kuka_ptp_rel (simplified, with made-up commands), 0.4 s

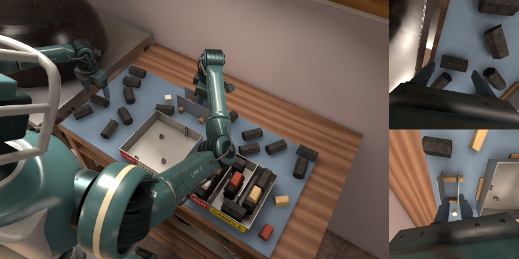R joints 62 25 -41 64 -125 99 -64, 607 -223 137, 10 15 -98, -99 6 -9, 23. L joints 83 32 -98 72 -92 78 -147, 555 197 77, -1 0 -100, -14 -99 0, 87. Torso joints 459. Base. Camera -118 -409 944, 57 17 -80, 30 -95 1

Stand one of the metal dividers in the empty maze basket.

R: PTP_REL {A1 8.64, A2 -11.01, A3 -1.42, A4 -24.43, A5 -2.52, A6 -8.00, A7 1.78}
L: PTP_REL {A1 0.02, A2 -0.01, A3 -0.01, A4 0.05, A5 -0.01, A6 0.02, A7 0.06}
